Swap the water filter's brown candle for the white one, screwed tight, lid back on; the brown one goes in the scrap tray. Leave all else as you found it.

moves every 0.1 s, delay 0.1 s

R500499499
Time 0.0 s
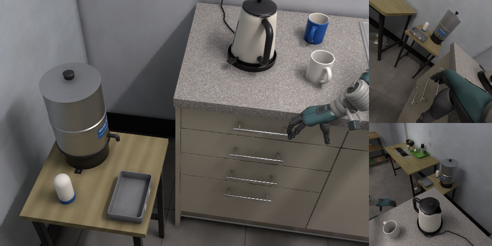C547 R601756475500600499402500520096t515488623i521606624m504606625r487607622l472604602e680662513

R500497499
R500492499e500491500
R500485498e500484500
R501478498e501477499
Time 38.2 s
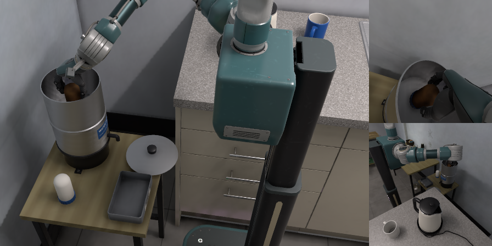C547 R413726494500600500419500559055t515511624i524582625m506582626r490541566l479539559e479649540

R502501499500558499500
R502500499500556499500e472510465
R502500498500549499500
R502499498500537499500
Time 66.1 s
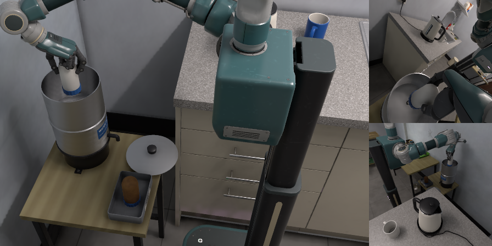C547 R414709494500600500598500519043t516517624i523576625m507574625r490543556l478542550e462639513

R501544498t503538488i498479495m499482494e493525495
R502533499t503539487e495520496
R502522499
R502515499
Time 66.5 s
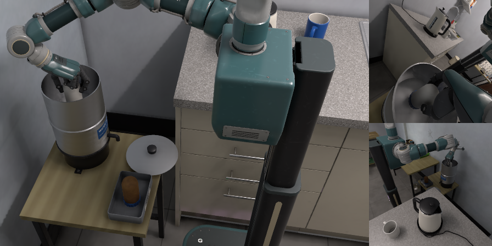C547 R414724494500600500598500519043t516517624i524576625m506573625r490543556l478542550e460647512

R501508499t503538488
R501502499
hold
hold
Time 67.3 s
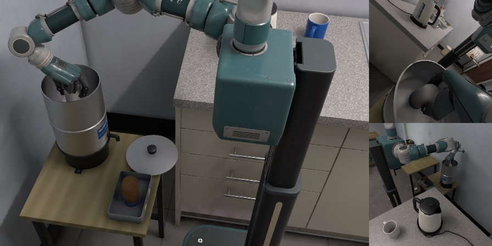C547 R413726494500600500595500469043t514516624i524576625m506573625r490543556l478542550e461652516

R502502501500562500500
R502502501500562500500
R502502501500562500500t506538488
R502502501500563500500
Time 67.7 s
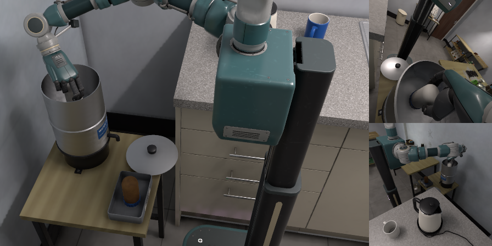C547 R413726494500600501547500412043t513517624i524575625m506574625r490543556l478542550e473653534

R502502501500563500500
R502501501499561501500
R502501501499556501500
R502501500499550501500
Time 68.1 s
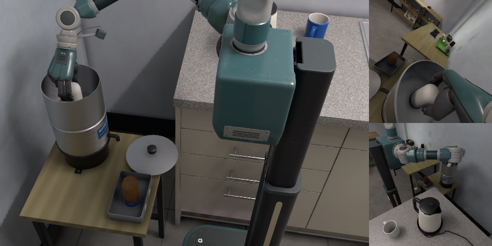C547 R413726494500600500464500407043t514517624i524576625m506574625r490543556l478542550e489649549

R502501499500543500500t507538488i497479495m500481494e511467502
R502501498500536500500e498455488
R502500499500530500500e492455481
R503500498499523500500e494471485
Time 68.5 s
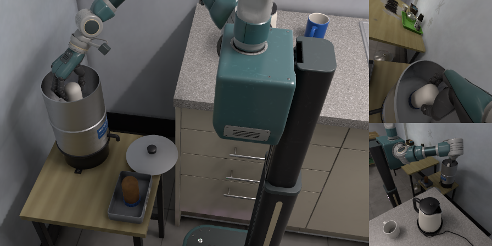C547 R413726494500600501421501439043t516517624i524576625m506573625r490543556l478542550e490632545

R503500498499518500500e498487493
R504500498500517500500e500500500
R504501497500520499500e504515509
R504501497500528499500e507533517
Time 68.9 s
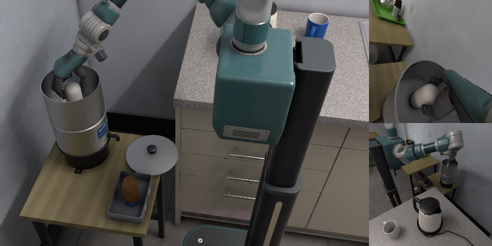C547 R413726494501600500407501462043t515517624i523576625m506573625r490543556l478542550e490631545

R503501497500536500500t505537488m500483494e504544516
R503501498500545500500e495542507
R503501498500553500500
R502501497500559500500e467513476
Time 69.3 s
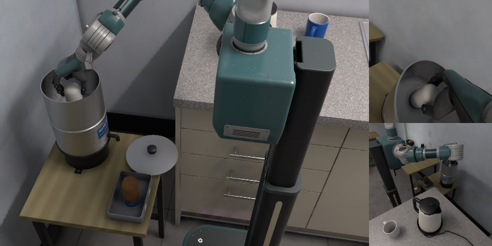C547 R413726495500600500403500522043t515517624i523576625m507574625r490543556l478542550e488646548

R502501497500561500500
R501501497500562500500e461507462
R501501497500562500500e463506459
R501501497500555499500e470506463
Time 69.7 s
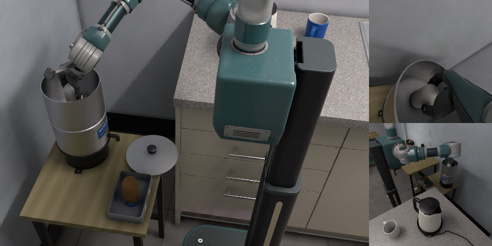C547 R414726494499600500455500589043t514517624i523576625m507574625r490543556l478542550e473648533

R501501497500546499500t506538488m499482494
R501501498500529500500
R501501498500512500500
hold
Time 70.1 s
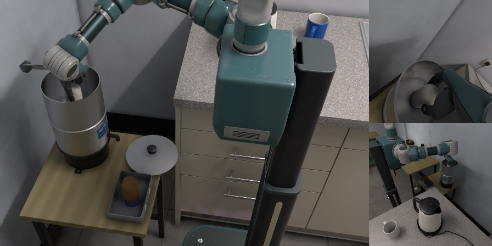C547 R414726494500600500498500600043t515517624i523576625m506574625r490543556l478542550e467651526

hold
Rt503524495i498487498m500489497
R500501498500499500500t500504500i500498500m500498500
R500501498500498500500t500499500i500501500m500501500
R501501498500497500500t500499500i500501500m500501500
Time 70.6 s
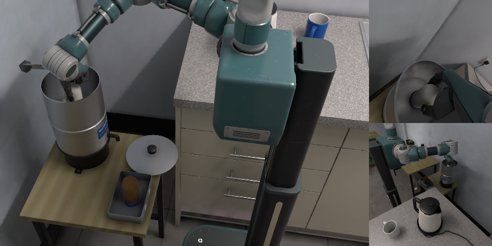C547 R414726494500600500496500600046t515515624i523577626m505575625r490543556l478542550e467651526

R501501498500495500500t500499500i500502500m500502500
R501500498500491500500t500498500i500502500m500502500
R501499499500480500500t500494500i500506500m501506500r500498502l500499502e508493511
R501499499500467500500t500496500m501506500r500499504l501498505
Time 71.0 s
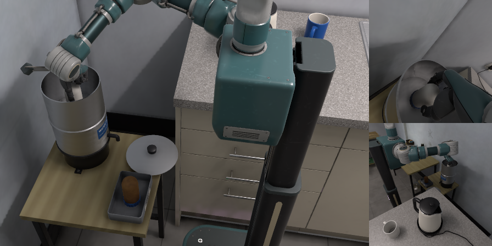C547 R413727494500600500481500598053t515512624i523581626m506579625r490542556l478541551e469650528

R501499500500455500500t500499500i500502500r500497504l500499504e521489526
R502499500500446500500i500498500m500501500r500499506l501499506
R501498500500442500500m500499500r500500504e535492536
R501498499500441501500t500501500r500500504l501499504
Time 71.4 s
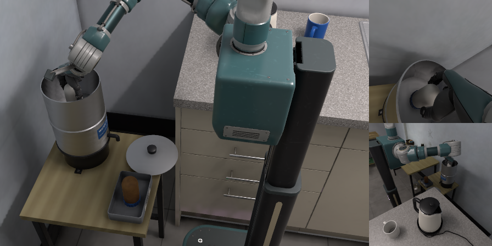C547 R414727494501600500414501551056t515511624i523582626m506582625r490541563l479539558e480646541

R501498499500442501500e537495530
R501499499500445501500r500500502
R500499499500453500500r500500501
R500499499499461500500
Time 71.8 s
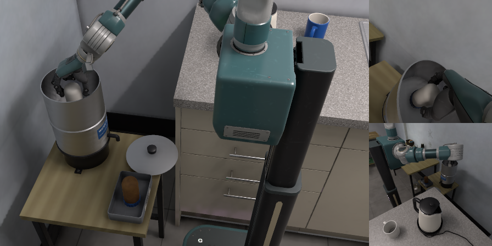C547 R414727494501600501401501487055t515511624i523582626m506582625r490540566l479539560e492643550

R500498499499467501500e505489501
R500498500500471501500
R500498500500474501500e503509504
R500500499500473501500e504530508
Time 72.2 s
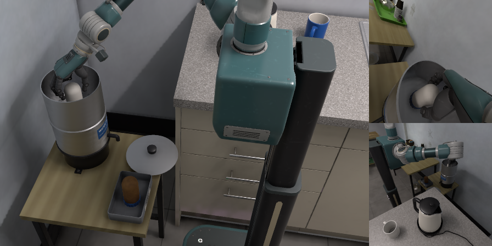C547 R414726494500600500416500446055t515512624i523582626m506582625r490540566l479539560e494642551

R501501500501471500500
R501500500501467500500e499536503
R501499499500461500500
R502500499500454500500
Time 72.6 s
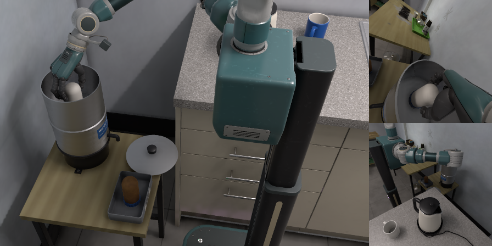C547 R414726494501600500450501413055t515512624i523582626m506582625r490540566l479539560e493656552

R502499497500447500500
R502500497500442500500
R501500497500440500500e458508461
R501499498501440500500
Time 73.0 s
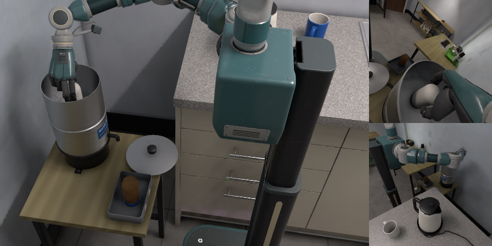C547 R414726494500600499527499404055t515512624i523582626m506582625r490540566l479539560e479662541

R501498498501440500500e461497452
R502499499502440500500
R501498499502440501500e473493457
R502499499502444501500
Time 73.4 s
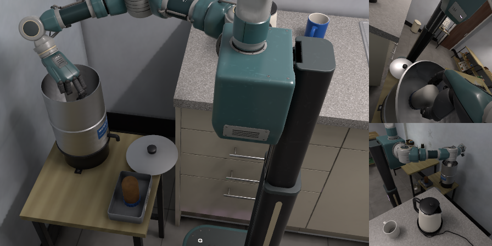C547 R414726494500600498595500467055t515512624i523582626m506582625r490540566l479539560e465661523

R501498500502451500500
R501498501502463500500e490494482
R501499500502481500500
R501499500
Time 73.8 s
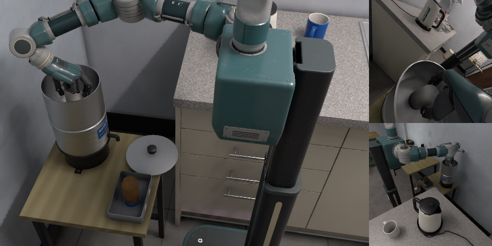C547 R414726494500600500600500509055t515511624i523582626m506582625r490540566l479539560e461659517

hold
hold
Rt500504500i501496500m500495500
Rt500510500i501490500m500490500
Rt500504500i500499500m500499500
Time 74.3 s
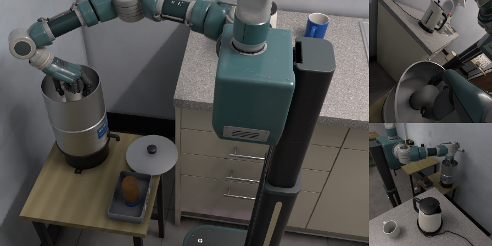C547 R414726494500600500600500509051t515513624i524579626m506579625r490540566l479539560e461659516

Rt501515498i499496499m500496498r500500498l500501498
Rt502531492i498489497m500489495r500500497l501500497
Rt504544485i498481496m499482494r500500497l501500497
R503499499500505500500t504542485i498482496r500500497l501500497
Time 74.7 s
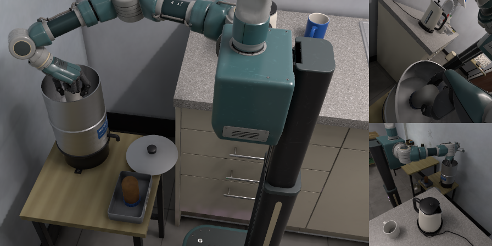C547 R413726494500600500600500509043t515517624i523576625m506575624r490540563l479539557e461659516

R503499499500520500500t504545483i498477494m499479493r500500497
R503499499500536500500r500500497l500500498
R503499499499550500500m500480494r500501497l500500498e511505521
R502500499499558500500i498479495l500501498
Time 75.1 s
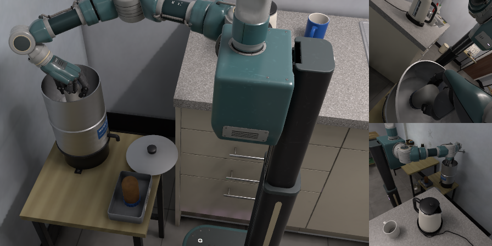C547 R413726494500600500597500474042t515517624i524575625m505574624r490540560l479539554e464660522

R502500499500561500500t505542484i498480495m500481494r500501498l500501498
R502500499500561500500t505540486i498481495m500482494r500501498l500501498e533503544
R501500499499561500500t505538488i498482496m500483495
R501500500499561501500t505537488i498483496r500501499l500501499e540495542
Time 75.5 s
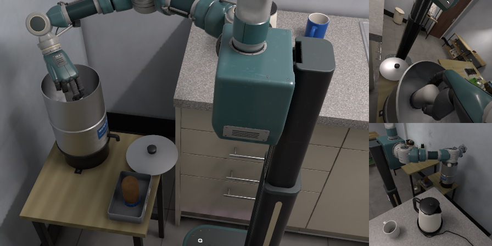C547 R414726494500600501534501406042t514518624i524575625m506575625r490542557l478541552e477661539

R501500500499562501500t505536489m500484495r499501499
R501499500499559501500t505535489r499501499l500501499e537486531
R501499500499551501500
R500499500500544501500e518476511
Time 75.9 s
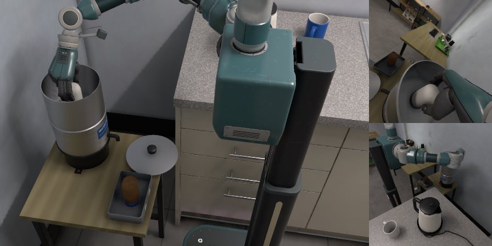C547 R414726494500600500462500407042t514518624i524576625m506576625r490542556l478542551e492655551

R500499499500537500500t504536489i497481496m500482495
R501499499499532500500t504538487m500482494e503473499
R501499499499529501500e503479499
R501499499500527500500e502491500
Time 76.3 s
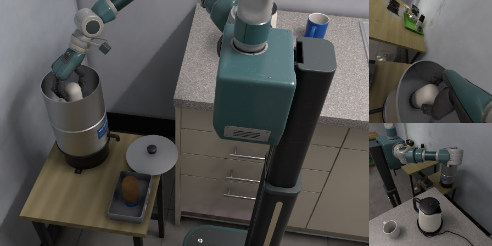C547 R414726494500600500422500438042t515518624i524576625m506576625r490543556l478542551e495645552

R501499499500527500500
R501499499500531500500i498479495
R501499498500535500500
R501499498500540500500
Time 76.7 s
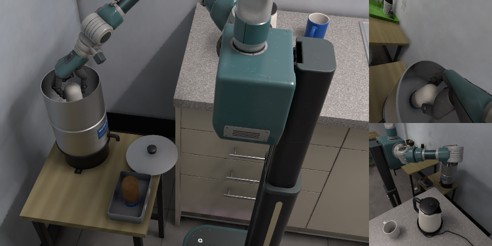C547 R414726494500600500402500482042t515518624i525576625m506576625r490543556l478542551e494646551

R501499498500547500500e479507487
R501500499500553500500t503537488i497480495e469503477
R501500499500557500500
R501500499500559500500e463505467
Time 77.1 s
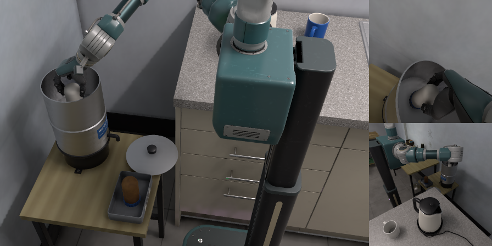C547 R414726494500600500410500543042t515518624i524576625m507575625r490543556l478542551e483648544

R501500499500561499500
R501500499500559499500e468509464
R502500499500551499500
R502500499500538499500
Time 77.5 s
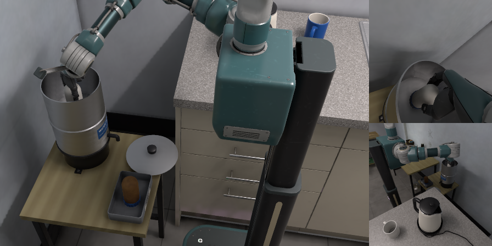C547 R413726494500600500472500596042t515518624i524575625m506575625r490543556l478542551e469652530

R502500499500521500500
R502500499500507500500
hold
hold
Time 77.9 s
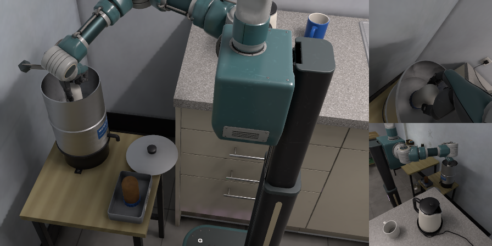C547 R413726494500600500498500600042t515518624i524576625m506575625r490543556l478542551e467654527

Rt502525494i498487498m500488497
R502500499500498500500t500506500i499497500m500497500
R502500499500497500500t500499500i500501500m500501500
R502500499500497500500t500499500i500501500m500501500
R501500499500495500500t499499500i500502500m500502500
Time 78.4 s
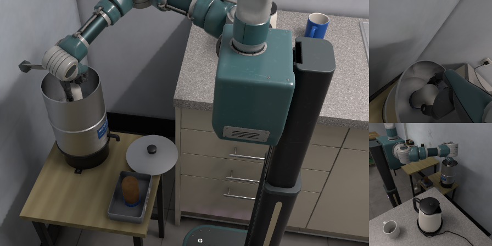C547 R414726494500600500496500600046t516515625i524577626m507577625r490543556l478542551e468654527

R501500499500491500500t499499500i500502500m500502500
R501499499500479500500t499493499i500506500m500507500r500499502l500499501e508493511
R501499499500467500500t499495500m500506500r501497503l501497503
R501499500500455500500t500498500i499502500m500502500r500498506l500499504e522489527
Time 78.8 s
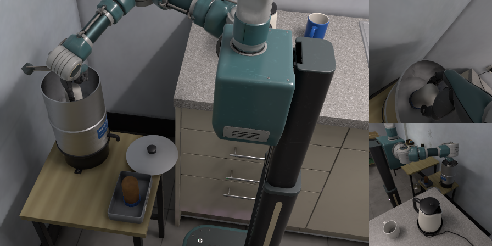C547 R414726494500600500475500597055t515511624i525582626m507582625r490542557l478541551e471651532

R501499500500446500500t500501500i499499500r500499504l501499503
R500498499500441500500r500500503l501500505e535492535
R501499499500441500500t500501500r500500502
R501499499500442501500t500501500r500500502l500500504e538496531
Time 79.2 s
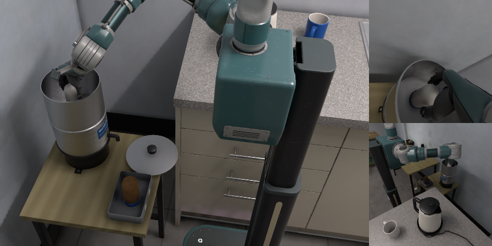C547 R414726494501600500414501551056t515511624i524582626m507582625r490540562l479539557e485648545

R501499499499445501500r500500502l500500502
R500498499499451501500r500500502
R500499499499457501500r500500502e513487506
R499498499500464501500
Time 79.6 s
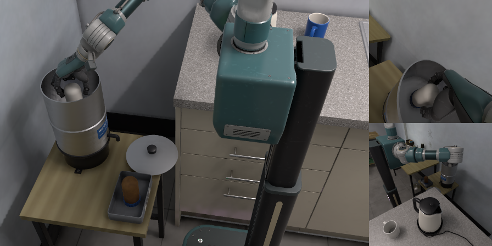C547 R414726494501600500402501478055t515511624i524582626m507582625r490540565l478539559e494645552

R498498499500470501500
R500499500500472501500e504515505
R501500501500471500500e504532507
R502500501500469500500
